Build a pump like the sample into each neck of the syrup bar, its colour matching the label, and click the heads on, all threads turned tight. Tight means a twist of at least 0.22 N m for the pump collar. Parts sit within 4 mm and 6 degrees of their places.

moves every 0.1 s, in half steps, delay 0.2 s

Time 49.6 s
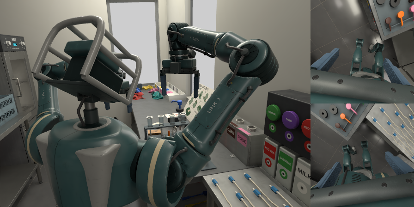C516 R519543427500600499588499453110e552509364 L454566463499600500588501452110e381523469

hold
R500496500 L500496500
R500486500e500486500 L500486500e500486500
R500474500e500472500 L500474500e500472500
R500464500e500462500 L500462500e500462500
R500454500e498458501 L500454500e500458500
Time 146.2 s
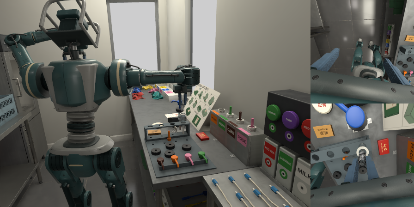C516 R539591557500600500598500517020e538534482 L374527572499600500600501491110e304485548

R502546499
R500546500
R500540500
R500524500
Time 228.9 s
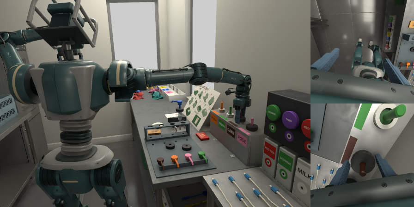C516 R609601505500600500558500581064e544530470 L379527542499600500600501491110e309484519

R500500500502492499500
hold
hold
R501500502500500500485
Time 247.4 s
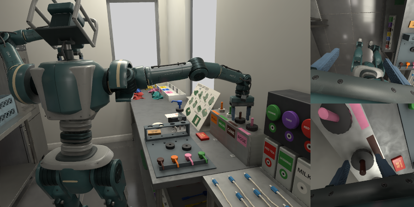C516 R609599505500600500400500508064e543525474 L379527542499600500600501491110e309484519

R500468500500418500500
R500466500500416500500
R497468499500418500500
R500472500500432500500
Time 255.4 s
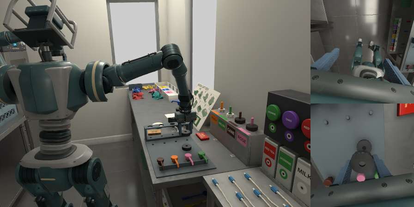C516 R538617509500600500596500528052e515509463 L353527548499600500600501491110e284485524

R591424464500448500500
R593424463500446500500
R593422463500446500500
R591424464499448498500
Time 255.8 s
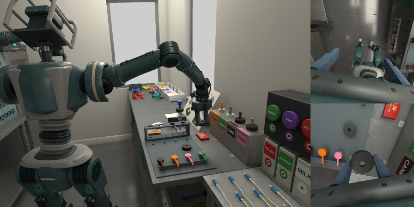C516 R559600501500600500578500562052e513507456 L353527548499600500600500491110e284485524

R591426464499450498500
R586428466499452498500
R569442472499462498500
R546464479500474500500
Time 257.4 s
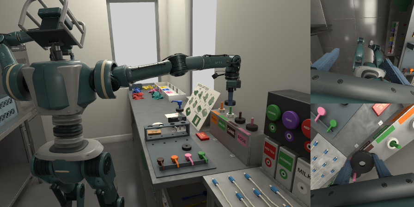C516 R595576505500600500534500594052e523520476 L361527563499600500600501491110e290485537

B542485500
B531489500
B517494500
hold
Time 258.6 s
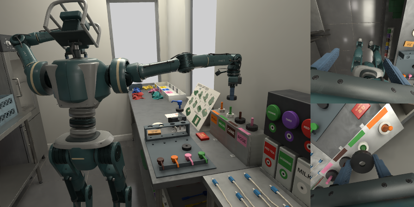C516 R605576528500600500534500594052e535520501 L371527586499600500600501491110e302485563

R499520503
R500540504
R500552506
R500556506
R500554504
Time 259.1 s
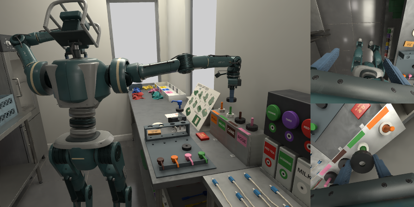C516 R605580528500600500534500594052e535522501 L371527586499600500600501491110e302485563

R501550502
R500546500
R500542500
R501524502
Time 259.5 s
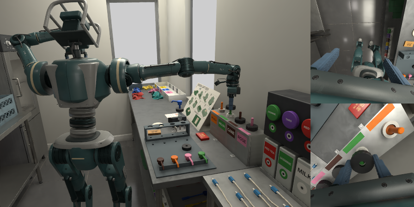C516 R605592529500600500534500594052e536526503 L371527586499600500600501491110e302485563

R502506499
hold
hold
hold
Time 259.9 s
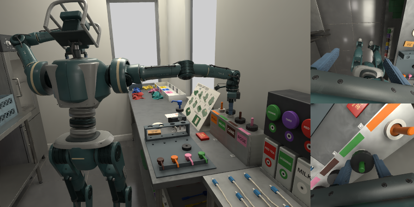C516 R605598529500600500534500594052e536529504 L371527586499600500600501491110e302485563

hold
R498500501
hold
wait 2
R499502498
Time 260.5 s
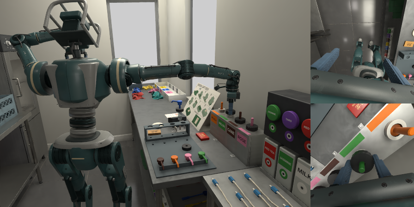C516 R605598529500600500534500594052e536528503 L371527586499600500600501491110e302485563

R499506498
R500508500
R500510500
hold
hold
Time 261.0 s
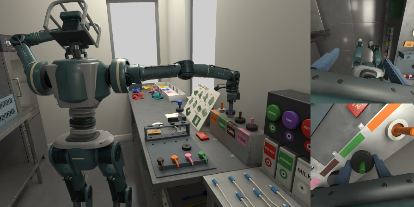C516 R605599529500600500534500594052e536529503 L371527586499600500600501491110e302485563

hold
R502502499
hold
R502504499
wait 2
R500504500500544500500
R500504500500590500500
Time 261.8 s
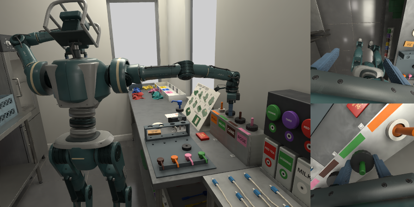C516 R605599529500600500534500594052e536529504 L371527586499600500600500491110e302485563

R500504500498606501500
R500504500498608501500
R500504500498608501500
R499504498498606501500
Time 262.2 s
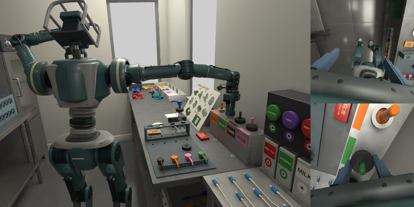C516 R605599529500600500576500564052e536529503 L371527586499600500600501491110e302485563

R499504498498606501500
R499504498498606501500
R500504500499606503500
R498504501501606502500
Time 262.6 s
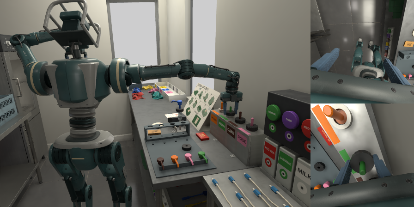C516 R605600529501600500599499489052e536528503 L371527586499600500600500491110e302485563

R498504501500606500500
R498504501501606502500
R498504501501606502500
R498504501501606502500
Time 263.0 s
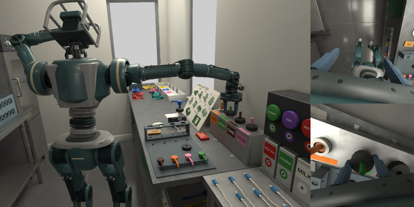C516 R605600529501600500560499420052e536528503 L371527586499600500600501491110e302485563

R498504501501608502500
R498504501501606502500
R498504501501606502500
R499504503501606502500
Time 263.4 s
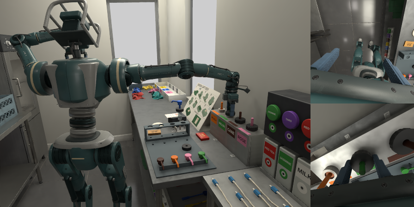C516 R605600529501600500484500401052e536528504 L371527586499600500600501491110e302485563

R501504502501606502500
R501504502500606500500
R500504500500606500500
R500504500500606500500
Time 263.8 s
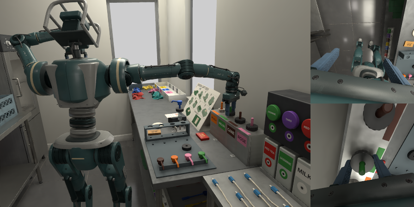C516 R605600529500600500418500443052e536529504 L371527586499600500600501491110e302485563

R501504502500608500500
R501504502500598500500
R501504502500560500500
R501504502500522500500
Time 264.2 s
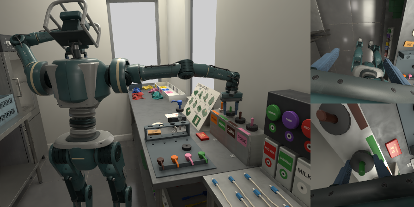C516 R605600529500600500402500521052e536528504 L371527586499600500600501491110e302485563

hold
hold
R500502500500500500500
hold
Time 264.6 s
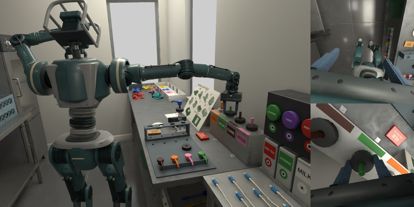C516 R605600529500600500412500547052e536528504 L371527586499600500600501491110e302485563

hold
hold
R500500500
hold
hold
hold
R500500500500500500512
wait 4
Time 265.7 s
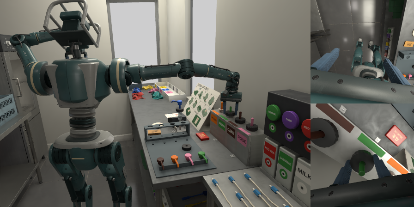C516 R605600529500600500412500547052e536528504 L371527586499600500600501491110e302485563

hold
hold
R500502500500470500500
R500502500500426500500
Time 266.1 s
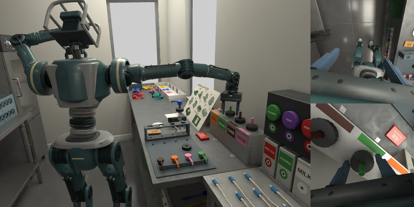C516 R605600529500600500412500547064e536528504 L371527586499600500600501491110e302485563

R500502500500400500500
R500502500500394500500
R500502500500392500500
R498500501501392502500
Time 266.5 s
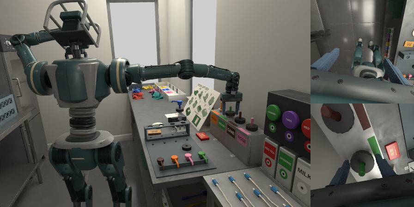C516 R605600529500600500400500493064e536528504 L371527586499600500600501491110e302485563

R498500501501392502500
R500500500500394500500
R500500500502394499500
R500500500502392499500
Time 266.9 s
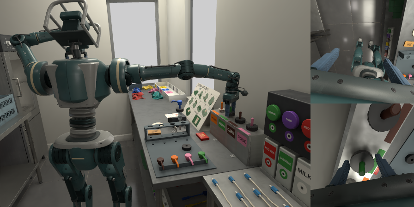C516 R605600529500600500437500423064e536529504 L371527586499600500600501491110e302485563

R500500500500392500500
R500500500500394500500
R500500500500392500500
R500500500500392500500
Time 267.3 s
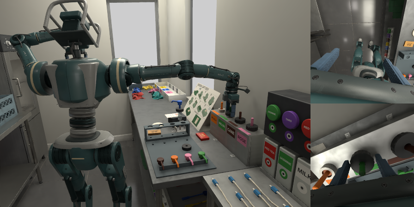C516 R605600529500600500513500401064e536529504 L371527586499600500600501491110e302485563

R500500500500394500500
R500500500500394500500
R500500500500392500500
R500500500500394500500
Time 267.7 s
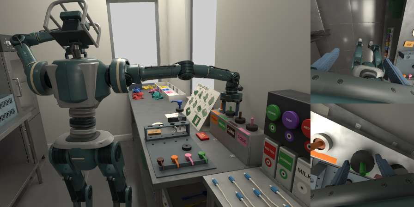C516 R605600529500600500581500441064e536529504 L371527586499600500600501491110e302485563

R500500500502394499500
R500500500502392499500
R500500500500394500500
R500500500500394500500
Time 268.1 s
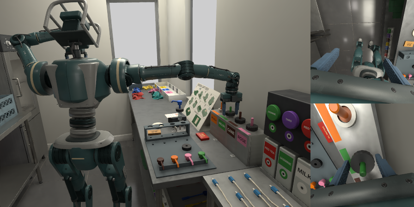C516 R605600529500600500598500518064e536529503 L371527586499600500600501491110e302485563

R501500502500394500500
R500500500500394500500
R500500500500422500500
R500500500500464500500
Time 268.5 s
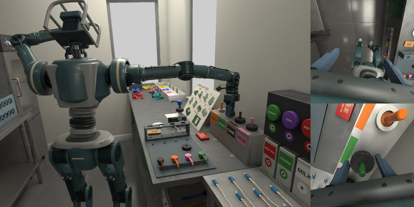C516 R605600529500600500555500584064e536530503 L371527586499600500600501491110e302485563

R500500500
hold
R500500500500500500485
hold
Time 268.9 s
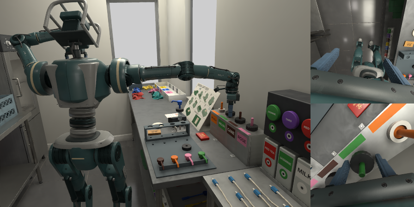C516 R605600529500600500531500595064e536530503 L371527586499600500600501491110e302485563

hold
hold
hold
R500500500500530500500
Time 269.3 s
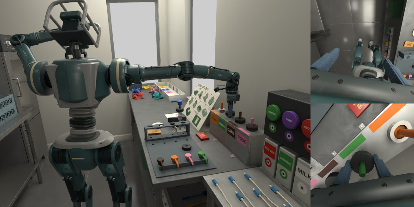C516 R605600529500600500531501595052e536530503 L371527586499600500600501491110e302485563

R500500500500572500500
R500500500500598500500
R500500500500604500500
R500500500500606500500
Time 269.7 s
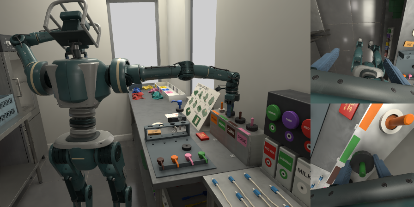C516 R605600529500600500562500578052e536530503 L371527586499600500600501491110e302485563

R500500500500606500500
R500500500498606501500
R500500500498608501500
R499500498500606500500
